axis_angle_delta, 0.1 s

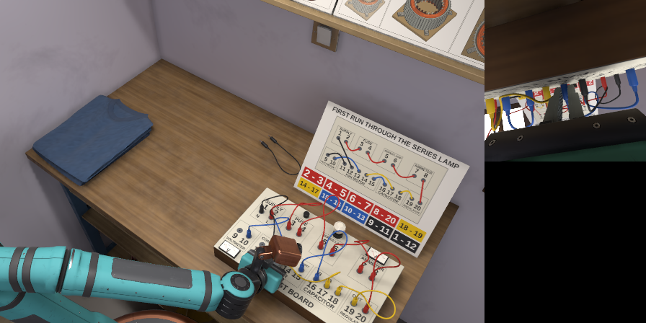R 268 -400 74, 75 -48 -45, 53 85 0, 11. Camera -350 -359 1153, 66 6 -75, 9 -100 -1

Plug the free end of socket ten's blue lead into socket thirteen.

position: 0.0 0.0 -0.2; rotation: 0.08 0.94 -0.32 0.2; gripper: 0.8
